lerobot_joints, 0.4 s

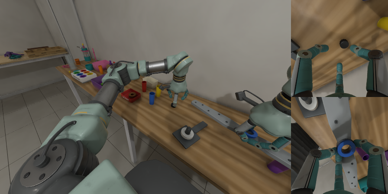R joints 108 27 -82 111 -119 123 -77, 439 -86 1012, 11 -1 -99, 49 -87 7, 27, tips 0 -11 143, 43 23 147, -5 0 141. L joints 95 39 -83 93 -133 115 94, 573 218 938, 19 0 -98, 20 98 4, 64, tips 0 39 146, 34 -20 146, -35 -20 147. Torso joints 263. Base. Camera 93 57 1313, 61 51 -60, 64 -77 0
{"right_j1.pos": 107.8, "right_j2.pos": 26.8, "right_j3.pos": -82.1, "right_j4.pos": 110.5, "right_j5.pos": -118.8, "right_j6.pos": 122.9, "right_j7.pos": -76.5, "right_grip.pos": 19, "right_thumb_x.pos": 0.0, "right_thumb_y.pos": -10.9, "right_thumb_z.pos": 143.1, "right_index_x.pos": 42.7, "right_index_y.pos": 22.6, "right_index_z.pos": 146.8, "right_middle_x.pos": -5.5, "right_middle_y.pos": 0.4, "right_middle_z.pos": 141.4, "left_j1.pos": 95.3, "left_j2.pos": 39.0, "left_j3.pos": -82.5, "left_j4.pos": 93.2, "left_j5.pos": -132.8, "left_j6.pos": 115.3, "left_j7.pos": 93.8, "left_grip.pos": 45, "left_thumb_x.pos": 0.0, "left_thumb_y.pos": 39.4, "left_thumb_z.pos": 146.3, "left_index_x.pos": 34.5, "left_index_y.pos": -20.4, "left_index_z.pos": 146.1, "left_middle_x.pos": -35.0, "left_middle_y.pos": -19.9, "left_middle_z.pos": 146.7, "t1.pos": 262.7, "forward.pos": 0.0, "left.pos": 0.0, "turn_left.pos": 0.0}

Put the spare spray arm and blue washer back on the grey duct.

{"right_j1.pos": 104.0, "right_j2.pos": 9.9, "right_j3.pos": -81.0, "right_j4.pos": 107.2, "right_j5.pos": -121.5, "right_j6.pos": 120.7, "right_j7.pos": -67.9, "right_grip.pos": 9, "right_thumb_x.pos": 0.0, "right_thumb_y.pos": 3.6, "right_thumb_z.pos": 134.4, "right_index_x.pos": 6.0, "right_index_y.pos": -1.0, "right_index_z.pos": 132.9, "right_middle_x.pos": 11.5, "right_middle_y.pos": -0.7, "right_middle_z.pos": 131.4, "left_j1.pos": 94.6, "left_j2.pos": 38.9, "left_j3.pos": -83.8, "left_j4.pos": 87.9, "left_j5.pos": -132.0, "left_j6.pos": 113.2, "left_j7.pos": 87.5, "left_grip.pos": 45, "left_thumb_x.pos": 0.0, "left_thumb_y.pos": 39.5, "left_thumb_z.pos": 146.3, "left_index_x.pos": 34.1, "left_index_y.pos": -20.7, "left_index_z.pos": 146.0, "left_middle_x.pos": -34.8, "left_middle_y.pos": -19.7, "left_middle_z.pos": 146.7, "t1.pos": 263.1, "forward.pos": 0.0, "left.pos": 0.2, "turn_left.pos": 0.0}
